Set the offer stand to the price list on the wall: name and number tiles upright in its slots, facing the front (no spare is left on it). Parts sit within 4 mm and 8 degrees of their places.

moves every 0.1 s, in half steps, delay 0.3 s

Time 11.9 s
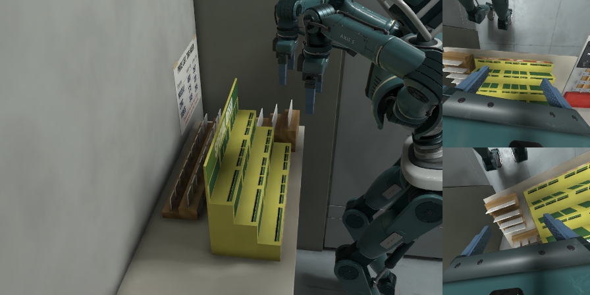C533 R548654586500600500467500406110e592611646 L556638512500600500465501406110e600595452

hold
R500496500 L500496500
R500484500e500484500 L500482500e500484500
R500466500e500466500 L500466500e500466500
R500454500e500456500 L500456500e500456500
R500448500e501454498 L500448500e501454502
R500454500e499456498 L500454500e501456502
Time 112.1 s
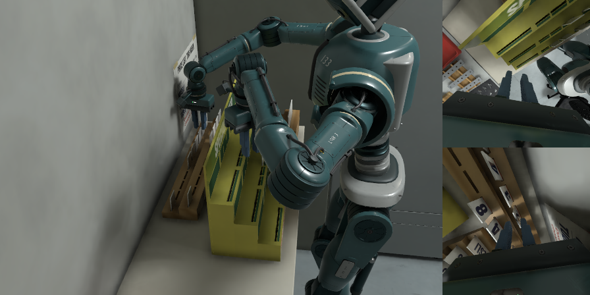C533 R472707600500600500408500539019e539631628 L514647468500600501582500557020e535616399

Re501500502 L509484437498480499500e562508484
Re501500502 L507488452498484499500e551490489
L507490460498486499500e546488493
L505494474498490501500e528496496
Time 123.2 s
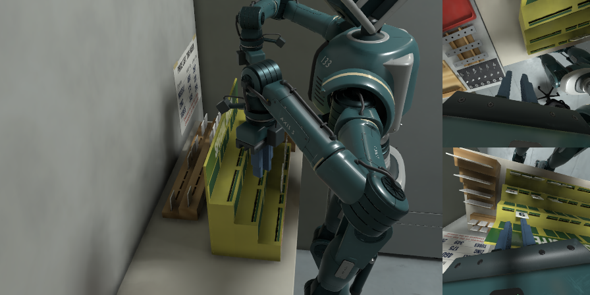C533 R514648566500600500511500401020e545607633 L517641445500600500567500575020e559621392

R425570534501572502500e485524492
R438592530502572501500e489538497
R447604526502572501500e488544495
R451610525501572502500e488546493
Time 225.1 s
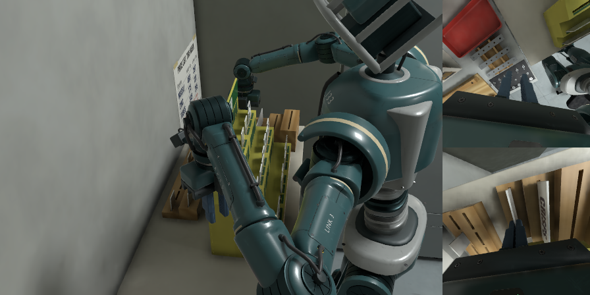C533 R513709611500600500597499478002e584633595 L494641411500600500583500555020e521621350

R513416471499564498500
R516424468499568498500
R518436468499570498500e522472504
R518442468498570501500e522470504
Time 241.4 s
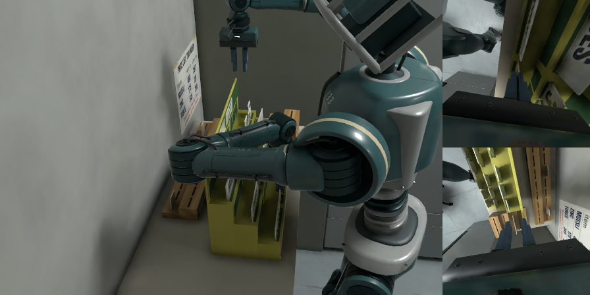C533 R509641576500600500402500518020e583598591 L535702502501600503402500519002e479636452

L500508500
L500500500
hold
hold
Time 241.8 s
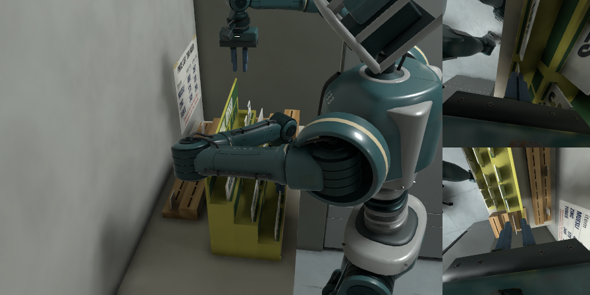C533 R509641576500600500402500518020e583598591 L535704502500600500402500519002e479637453

hold
hold
hold
L500500500500500500518
hold
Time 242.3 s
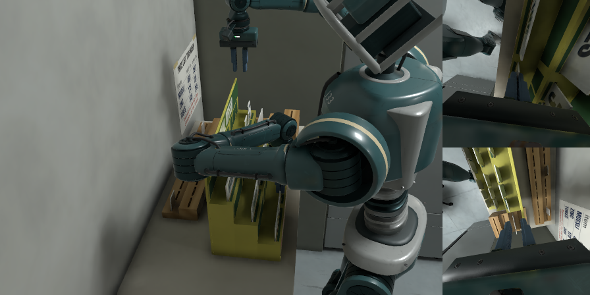C533 R509641576500600500402500518020e583598591 L535703502500600500402500519002e479637453

hold
hold
L500490500
L498468501
L492440500
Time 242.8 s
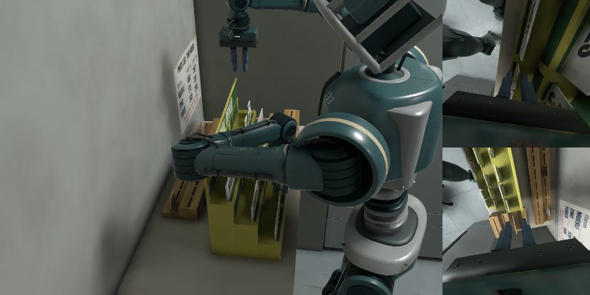C533 R509641576500600500402500518020e583598591 L535704502500600500402500519020e479637453

L480412502
L466392504
L450384506
L438384508
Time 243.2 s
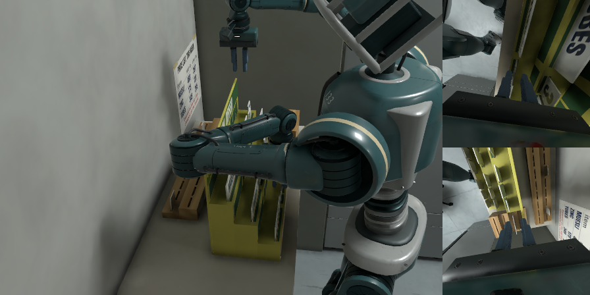C533 R509641576500600500402500518020e583598591 L534694502500600500402500519020e478630451

L429388508500498500500
L424392510
L415396510
L408410512498500501500e501456475
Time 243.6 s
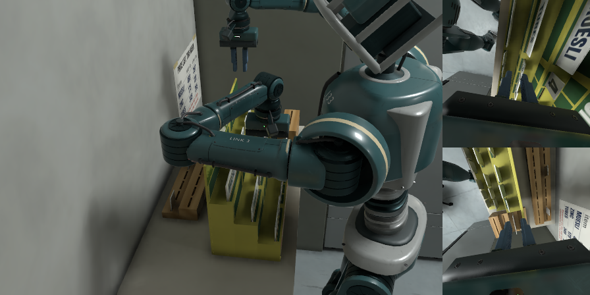C533 R509641576500600500402500518020e583598591 L522669504500600501402500519020e475617443

L394432514e502462479
L384462515e503468480
L379506514e499490484
L387548514
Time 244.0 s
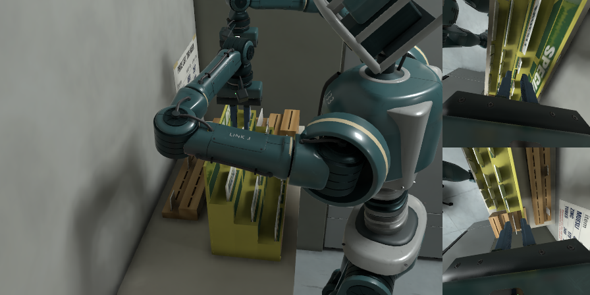C533 R509641576500600500402500518020e583598590 L503647506500600500402500519020e475607437

L407588510
L429614508
L441624505
L447628503
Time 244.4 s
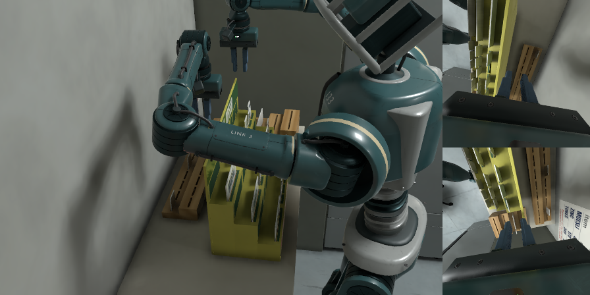C533 R509641576500600500402500518020e583598590 L478651510501600500402501519020e474611435

L451628504
L454628505
L456626505499502502500
L464612504
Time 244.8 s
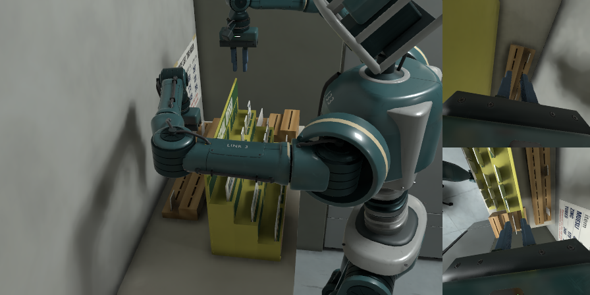C533 R509641576500600500402500518020e583598590 L465677511501600500402501518020e473625436

L478586502
L488558501
L494530502
L500514500
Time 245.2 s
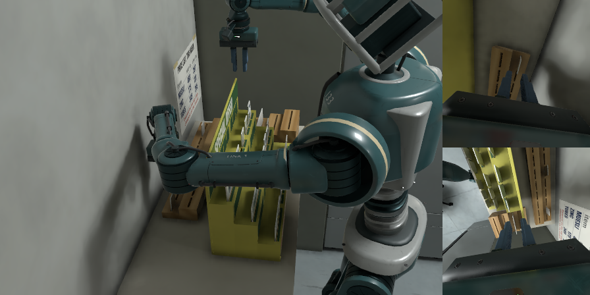C533 R509641576500600500402500518020e583598590 L456702512500600500402501519020e475636440

Le499494502
hold
hold
hold
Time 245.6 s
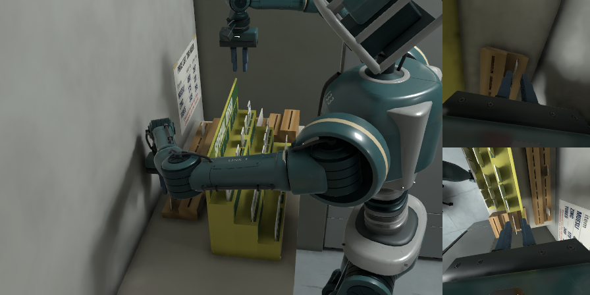C533 R509641576500600500402500518020e583598590 L455708512500600500402500519020e475638441

L502512499
L504520499502500499500
L504518499
L500510500500500500480
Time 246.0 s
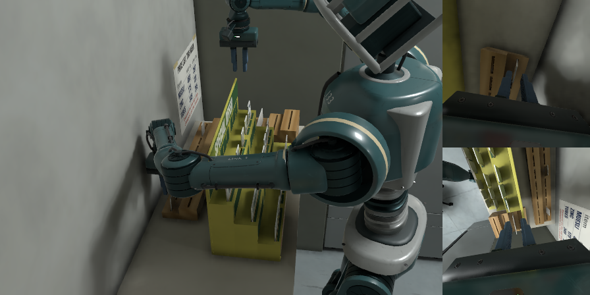C533 R509641576500600500402500518020e583598591 L455708512500600500402500519020e475638441

L500504500500500500500
hold
hold
hold
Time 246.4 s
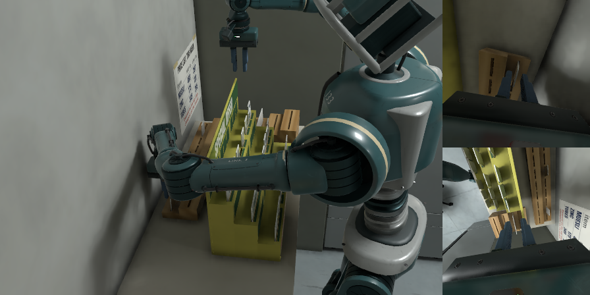C533 R509641576500600500402500518020e583598591 L455711512500600501402500519013e476639441

hold
L500498500
L500484500
L502464499500502500500
L507442502500514500500
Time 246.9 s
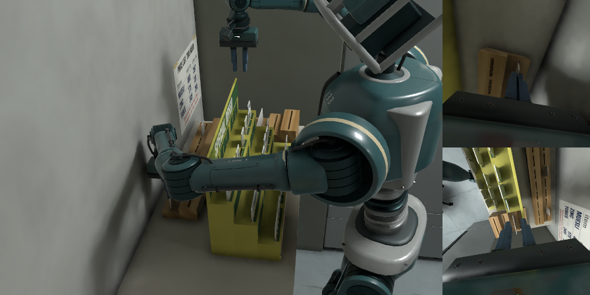C533 R509641576500600500402500518020e583598591 L455711512500600501402500519002e476639441

L513426502500532500500
L520420503500550500500
L524420505500562500500
L527422507498568501500e496454501
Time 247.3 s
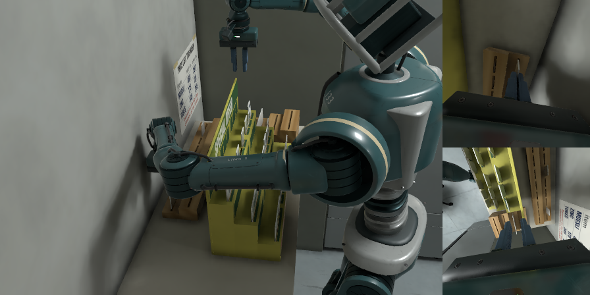C533 R509641576500600500402500518020e583598591 L456701512500600501404500527002e474634439

L527422509498568501500
L529420508498568499500
L529420508499568498500
L530420510500570500500
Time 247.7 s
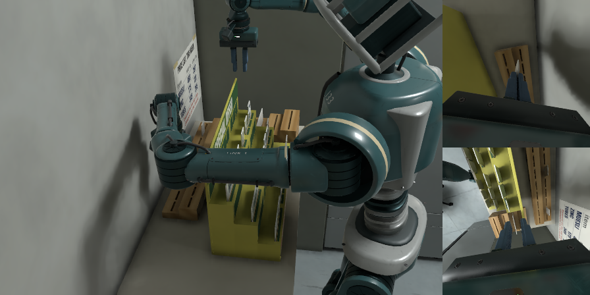C533 R509641576500600500402500518020e583598590 L462684513499600501427499568002e473625438

L530420510500570500500
L531420508498568499500e506460515
L529422508498568499500e508458514
L529424508500568500500e509462516
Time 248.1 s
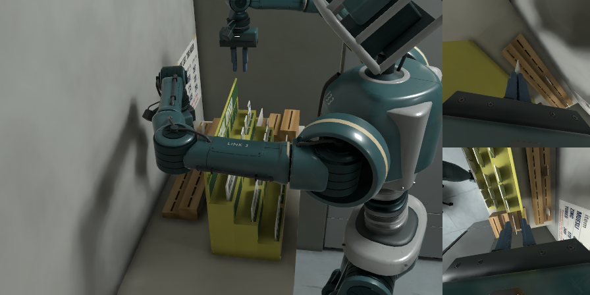C533 R509641576500600500402500518020e583598590 L469666515500600501472499596002e474617440

L533424507500570500500e510466514
L535428506498570499500e515454515
L537434506498568499500e518442513
L542440507498568499500e520444513
